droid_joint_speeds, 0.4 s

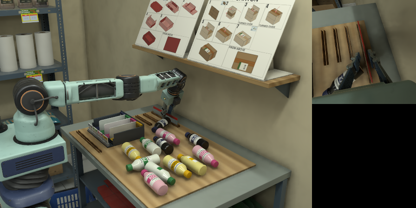R joints 9 93 82 34 -58 63 -76, 761 232 57, 15 51 -85, 99 0 17, 30. Torso joints 437. Base. Camera -231 -1136 726, 53 78 -34, 83 -56 -1

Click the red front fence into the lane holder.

[-0.01, -0.01, -0.01, -0.01, -0.01, 0.01, 0.01, 1.00, 0.000, 0.000, 0.000, 0.000]
